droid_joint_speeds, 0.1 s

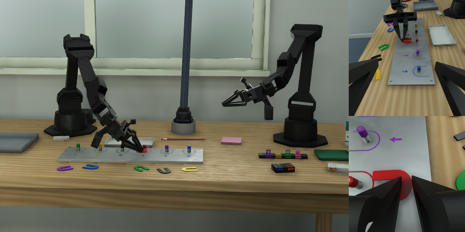R joints 33 28 97 53 49 81, 407 -96 39, -10 65 -75, 99 15 0, 12. L joints 22 -12 133 82 50 60, 328 194 191, 17 -89 -42, -98 -12 -15, 66. Camera 2115 298 562, -96 -15 -23, -16 99 0

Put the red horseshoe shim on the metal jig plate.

[0.00, 0.03, 0.00, 0.03, 0.00, -0.04, 0.87, 0.00, 0.00, 0.00, 0.00, 0.00, 0.00, 0.00]
